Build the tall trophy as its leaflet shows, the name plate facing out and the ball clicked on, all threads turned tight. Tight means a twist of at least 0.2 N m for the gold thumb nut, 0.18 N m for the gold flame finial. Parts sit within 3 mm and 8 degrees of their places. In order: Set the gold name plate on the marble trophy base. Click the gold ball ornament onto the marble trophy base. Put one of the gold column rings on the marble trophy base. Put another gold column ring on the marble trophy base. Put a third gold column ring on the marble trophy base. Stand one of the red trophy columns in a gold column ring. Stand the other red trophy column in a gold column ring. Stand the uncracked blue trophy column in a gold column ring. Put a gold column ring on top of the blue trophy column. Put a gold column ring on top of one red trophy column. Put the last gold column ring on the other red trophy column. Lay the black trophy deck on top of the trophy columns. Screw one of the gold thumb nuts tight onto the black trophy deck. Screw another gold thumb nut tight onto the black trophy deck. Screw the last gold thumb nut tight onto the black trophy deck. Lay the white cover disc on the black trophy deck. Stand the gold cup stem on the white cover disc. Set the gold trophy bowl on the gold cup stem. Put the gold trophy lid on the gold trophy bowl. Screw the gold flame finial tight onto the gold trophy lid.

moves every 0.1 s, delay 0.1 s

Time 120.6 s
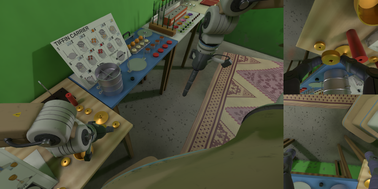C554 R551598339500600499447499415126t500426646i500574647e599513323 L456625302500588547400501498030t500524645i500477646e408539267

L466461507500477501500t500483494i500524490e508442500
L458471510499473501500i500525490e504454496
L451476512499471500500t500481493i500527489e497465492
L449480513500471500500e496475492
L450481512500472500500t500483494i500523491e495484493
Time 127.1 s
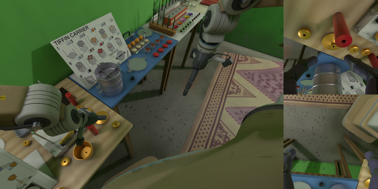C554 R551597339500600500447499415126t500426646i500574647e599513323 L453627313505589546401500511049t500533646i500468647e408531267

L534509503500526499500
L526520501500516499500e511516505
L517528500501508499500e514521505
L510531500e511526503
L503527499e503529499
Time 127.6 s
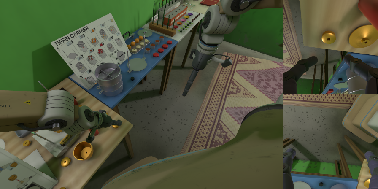C554 R551597339500600499447499415126t500426646i500574647e599513323 L466637314517588543407500538049t500533646i500468647e413537268

L500519498e497526496
L499509498e498516497
L500503498500500500500
L499499499
hold
L499500499
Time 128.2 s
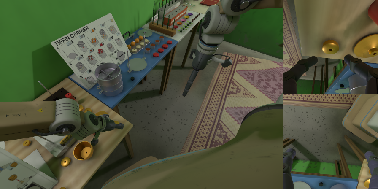C554 R551598339500600500447499415126t500426646i500574647e599513323 L466644314518588543407500538049t500533646i500468647e413547268

L499509499
L500518499e502519497
L500517499e501521496
L499511498e500516496
L499504498e500508498
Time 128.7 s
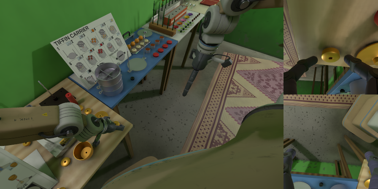C554 R551597339500600499447499415126t500426646i500574647e599513323 L466650315518588543407500537049t500533646i500468647e413554266

hold
hold
hold
Lt500489500i500511500
Lt500492498i500511498
Lt500484496i500522494
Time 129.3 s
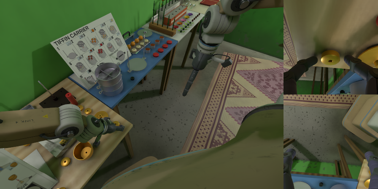C554 R551597339500600499447499415126t500426646i500574647e599513323 L466651315518588544407500537047t500532647i500468647e413554266

Lt500478492i500530488
L498495498t500483495i500522493
L494486498t500482494i500522492
L489474497500497500500t500488497i500515496
L484461497500493500500t500493499i500510498
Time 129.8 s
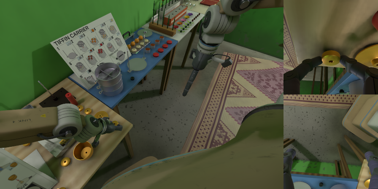C554 R551597339500600499447499415126t500426646i500574647e599513323 L464647314517588544407500537029t500523645i500478645e410550266

L483456495500488500500t500492498i500511497
L484458494500482500500t500490497i500515495e496471502
L481462492500478500500t500488496i500517494
L472465488500475500500t500487495i500519493
L463470484499474500500t500486495i500521493
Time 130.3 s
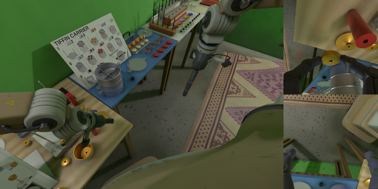C554 R551597339500600499447499415126t500426646i500574647e599513323 L455627311505588547400500509029t500524646i500478646e405536265

L458475482499473501500t500484494i500523491
L456479481500472501500e496475496
L455480481500472501500e498465495
L455480481499472501500e501461494
L454481481499472501500e499462491
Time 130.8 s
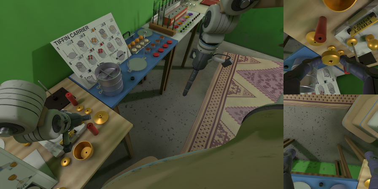C554 R551597339500600499447499415126t500426646i500574647e599513323 L432615302482588544408501461029t500523645i500478645e402522262

L453481481500472500500e495470488
L454481481500473500500e493474486
L459483482499475501500e494477487
L465485485499478501500e494484489
L474488489499484500500e494491491
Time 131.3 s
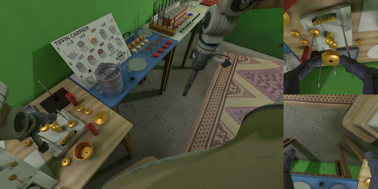C554 R551597339500600499447499415126t500426646i500574647e599513323 L410607294466588532433501426029t500523645i500478645e399510256

L482492492500489500500t500488496i500519494
L490495495500494500500t500493498i500511497
L496497497t500495499i500508498
hold
L500499499500500501500t500494498
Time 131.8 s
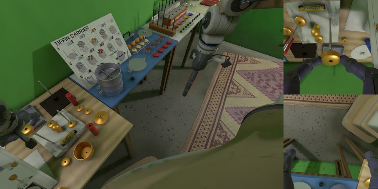C554 R551598339500600499447499415126t500426646i500574647e599513323 L402604291461589525447500415030t500524646i500477646e396507253

hold
hold
L499505498499500500500
L498510499498500499500t500492498i500511497
L499510499
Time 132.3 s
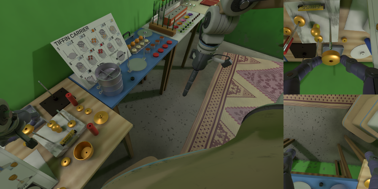C554 R551598339500600500447499415126t500426646i500574647e599513323 L402605291460589524447499415030t500524646i500477646e396508254

L499505499
L500503498
L500503498
L500503499
L500503499
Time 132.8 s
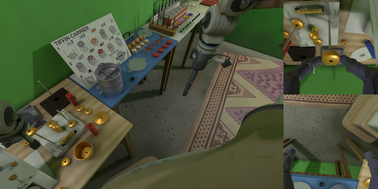C554 R551598339500600500447499415126t500426646i500574647e599513323 L402609291461589523447498415030t500524646i500477646e396511255

hold
hold
hold
L500511498
L500524498
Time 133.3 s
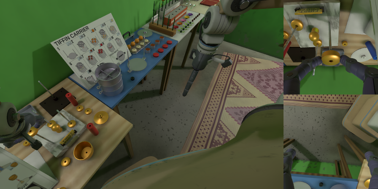C554 R551598339500600500447499415126t500426646i500574647e599513323 L402610291461589523447499415030t500524646i500477646e396512256

L499536498
L500544499501500500500t500491497
L500547499t500490497i500514496
Re498500501 L500545498t500488496i500516495e499545504
L500538498t500486496i500519494e495542499
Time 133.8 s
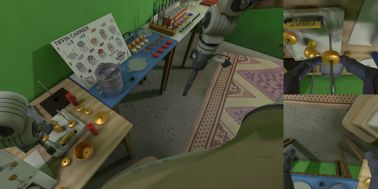C554 R551598339500600500447499415126t500426646i500574647e599513323 L402632291460589523448499415030t500524646i500478646e396532260

L500529498t500485495i500521493e497534497
L500519498t500484494i500523491e499521498
L500510498t500487496i500519494e499512498
Lt500492498i500511497
Lt500493498i500509498
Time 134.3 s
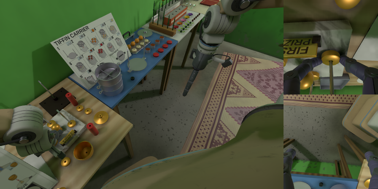C554 R551597339500600500447499415126t500426646i500574647e599513323 L402643291460589523447499415029t500523646i500478646e395542260

Lt500492498i500511497
Lt500490497i500514496
Lt500492498i500512497
Lt500497499i500504499
Lt500501500i500499500
Lt500503500i500497500
Lt500505500i500495500
Lt500507501i500493501
Lt500508501i500492502
Lt500508501i500491502
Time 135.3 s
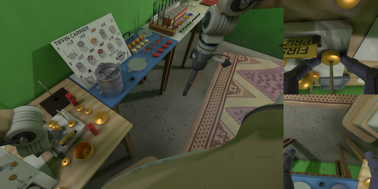C554 R551598339500600499447499415126t500426646i500574647e599513323 L402643291460589524447499415035t500527645i500475645e395542259

Lt500507501i500491502
Li500491502
Lt500499500i500490502
Lt500497500i500490502
L500499499i500489503
L501492499i500488503
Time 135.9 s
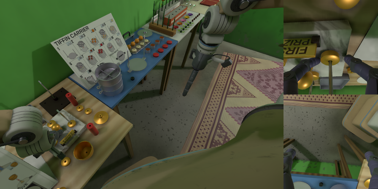C554 R551598339500600500447499415126t500426646i500574647e599513323 L401643291460589524447499415043t500532646i500473645e395542259

L501483500i500489502
L500467500i500500499
L500453498i500506499
L500446498i500507499e501452497
L500446500e505449496
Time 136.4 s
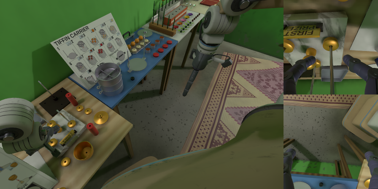C554 R551598339500600499447499415126t500426646i500574647e599513323 L402628291461589524447500415048t500531646i500466647e394527258

L500447502e509448493
L500448506e508451489
L500454511500503501500e505463488
L500461517500508501500e503475489
L501476523500512501500e501487494
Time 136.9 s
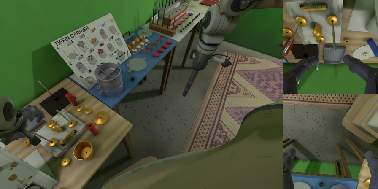C554 R551598339500600499447499415126t500426646i500574647e599513323 L402604294461589525445500416045t500531646i500469647e396508254

L501490528501515501500e498500499
L501506534501519501500e494515504
L502517539502523501500
L502523541502526501500
L501525541503527501500
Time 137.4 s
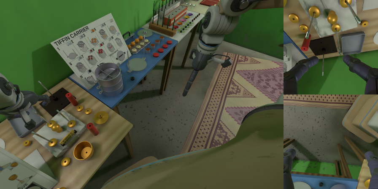C554 R551598339500600500447499415126t500426646i500574647e599513323 L403602311469588536423499436045t500531646i500469647e395510253

L501526543503527500500
L501526543503527500500e493537505
L501527542504528500500e497539507
L501528540504527500500e502540508
Re498499501 L501526532503521500500e508538509
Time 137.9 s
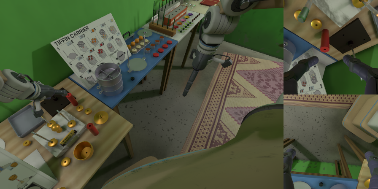C554 R551597339500600500447499415126t500426646i500574647e599513323 L405617337492586550401499485045t500531646i500469647e393530258

L501524523502515499500
L501518512502508499500
L501510504
L500504499
hold
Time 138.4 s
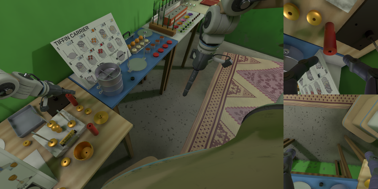C554 R551597339500600500447499415126t500426646i500574647e599513322 L406627346502585552400500504045t500531646i500469647e397539260

hold
hold
L500507498t500497499i500504499
L500515498t500493499i500510498
L500519498t500497499i500504499
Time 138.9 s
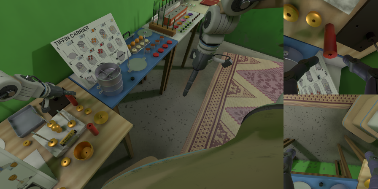C554 R551597339500600499447499415126t500426646i500574647e599513323 L406631346502585553400500503039t500528646i500472646e397542261

L500518498t500501500i500499500
L500514498i500496501
L500508498t500502501
hold
hold
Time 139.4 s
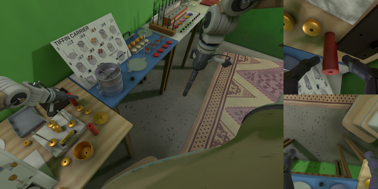C554 R551597339500600500447499415126t500426646i500574647e599513323 L406637346502585553400500503041t500529646i500472646e399547261

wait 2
Lt500494500i500506500
Lt500497499i500504499
Lt500488497i500517496
Lt500495500i500505500
hold
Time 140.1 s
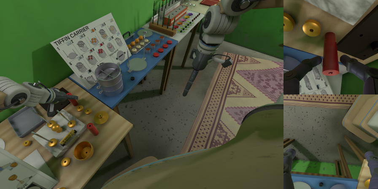C554 R551597339500600499447499415126t500426646i500574647e599513323 L406637346502585553400500503025t500522645i500481645e399547261

Lt500496499i500506498
Lt500486494i500523490
Lt500477489i500534482
L500497499t500479490i500532484
L500489499501501500500t500477490i500533483
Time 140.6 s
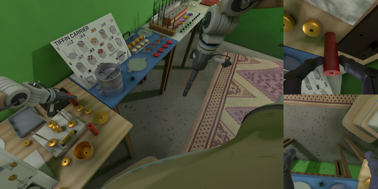C554 R551597339500600499447499415126t500426646i500574647e599513323 L406637346502585553400500503021t500520645i500482645e399547261

L499479498501503500500
L498466496500508500500
L497456494499513500500
L495452490500515500500
L492455484500516500500
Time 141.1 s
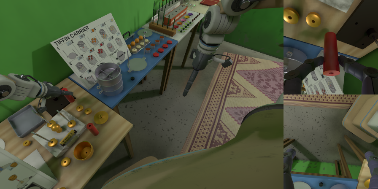C554 R551597339500600499447499415126t500426646i500574647e599513323 L405622345509585552401500517021t500519645i500482645e392534257

L488458475500516500500
L485464469499516499500
L484468465499516499500
L483471462500516500500
L482473461500516500500
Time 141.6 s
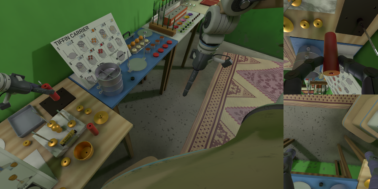C554 R551597339500600499447499415126t500426646i500574647e600513323 L400604332522585549409499542021t500519645i500482645e382522245

L482473462499516499500e484489471
L485477468499514499500
L488481474499512499500t500478491i500532484
L491487481499508500500
L495491488500505500500
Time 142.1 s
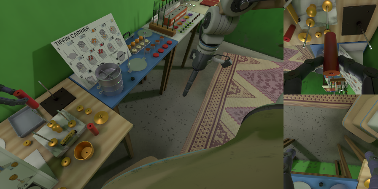C554 R551598339500600499447499415126t500426646i500574647e600513323 L391592314534585541424500564021t500519645i500482645e373515229

L498495493
hold
hold
Lt500479491i500531485
hold
hold
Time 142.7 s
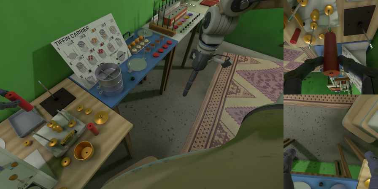C554 R551598339500600500447499415126t500426646i500574647e600513323 L390590312535585540425500567021t500520645i500482645e373514228

hold
L501499499
hold
Lt500480491i500530486
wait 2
L501504498
L501509498501500500500
L501509498
L501505499
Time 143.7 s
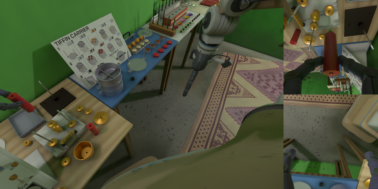C554 R551598339500600500447499415126t500426646i500574647e600513323 L391593312535584540425499567021t500520645i500482645e372516228

L500503499
L500503499
L500503499
L500503499
hold
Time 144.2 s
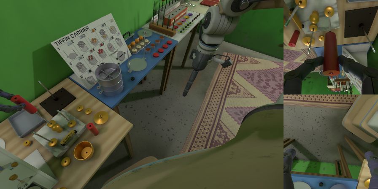C554 R551598339500600500447499415126t500426646i500574647e600513323 L391596312535584541425499567021t500520645i500482645e372518229

L501499498
hold
hold
L500509499
L500521499
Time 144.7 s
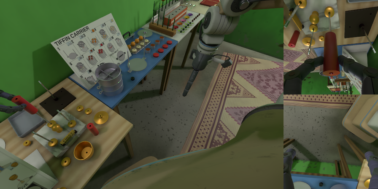C554 R551598339500600500447499415126t500426646i500574647e600513323 L391596312535584541425499567021t500520645i500482645e372519229

L500532498e499524508
L500537498e498528507
L500541498e501527509
L500539499e503524510
L501534498e502522509
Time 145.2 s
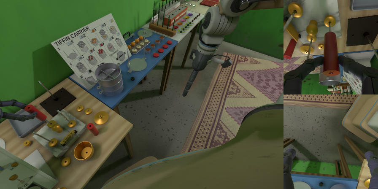C554 R551598339500600500447500415126t500426646i500574647e600513323 L391613312535584540426499567021t500520645i500482645e372529232

L501525499t500481492i500529487e502518508
L500516498
L501508499
L501503499500500500500
hold
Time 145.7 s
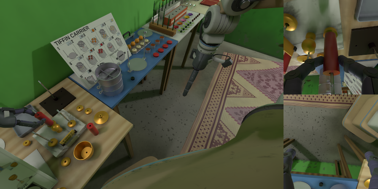C554 R551597339500600500447499415126t500426646i500574647e600513323 L391626312535584540426499567021t500520645i500482645e373536234

Lt500482492i500527487
hold
Lt500486495i500521492
Lt500495499i500507498
L500499499t500501500i500499500
Lt500503500i500497500
Lt500505500i500495500
Lt500508500i500492500
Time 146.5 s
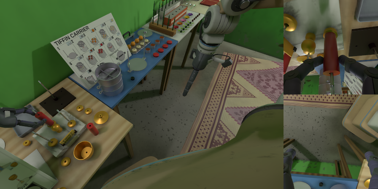C554 R551597339500600499447499415126t500426646i500574647e600513323 L391626312535584540426499567028t500523645i500479646e373536235

Li500492501
Lt500503501i500495501
hold
L500498498
L500496498
L500490499
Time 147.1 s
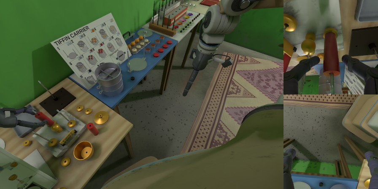C554 R551597339500600500447499415126t500426646i500574647e600513323 L391626312535584540426499567040t500529646i500472647e373536234

L501480499
L501464499499500500500
L501453499498499501500
L506453498497498502500
L513459497496498503500
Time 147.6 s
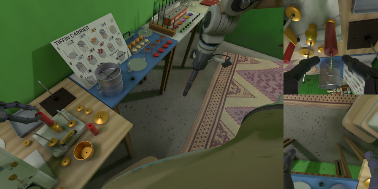C554 R551597339500600500447499415126t500426646i500574647e600513323 L391610312534585540425499566040t500529646i500472647e372525231

L524473496496498504500
L535485495495498504500
L545496494495497503500
L551503493494497504500e516490523
L555506492494497504500
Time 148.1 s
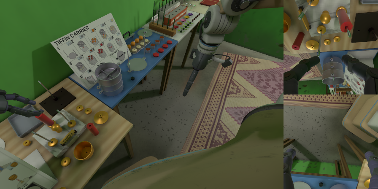C554 R551597339500600499447499415126t500426646i500574647e600513323 L405601310527590535422499562040t500529646i500472647e375518234

L556507492494497504500
L553511492494497504500
L550515492494497504500
L541523494494497503500
L533532495495497503500
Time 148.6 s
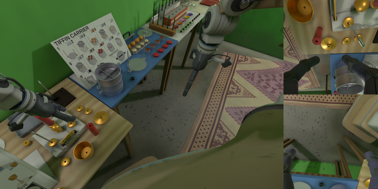C554 R551598339500600500447499415126t500426646i500574647e599513323 L433607306518595526418500558040t500529646i500472647e388517250

L519535496496497503500
L510534497496497503500e520520518
L504527498497498502500
L502519499498499501500
L500509498
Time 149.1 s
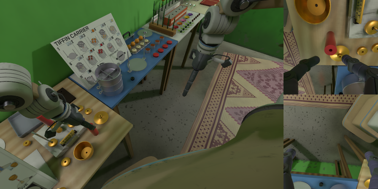C554 R551598339500600500447499415126t500426646i500574647e599513323 L443626305511598518415500553040t500529646i500472647e400528262

hold
hold
hold
hold
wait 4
L499506499
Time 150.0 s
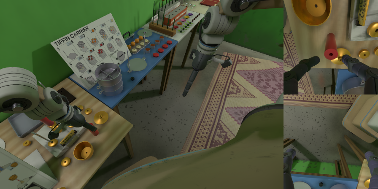C554 R551598339500600499447499415126t500426646i500574647e599513323 L443627305511598517415500553040t500529646i500472647e400529262

L499514499
L499519498
L500519498
L499513499
L500507499
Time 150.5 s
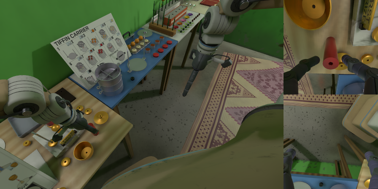C554 R551598339500600499447499415126t500426646i500574647e599513323 L443636305511598517415500553040t500529646i500472647e401535263

L500503499
hold
hold
hold
Lt500494500i500510500
hold
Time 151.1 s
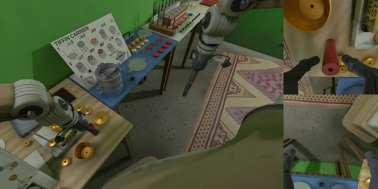C554 R551598339500600499447499415126t500426646i500574647e599513323 L443637305511598517415500553038t500528647i500473647e401536263

Lt500494500i500505500
Lt500494500i500504500
Lt500492498i500510497
Lt500486495i500521492
L497494498t500483492i500527488
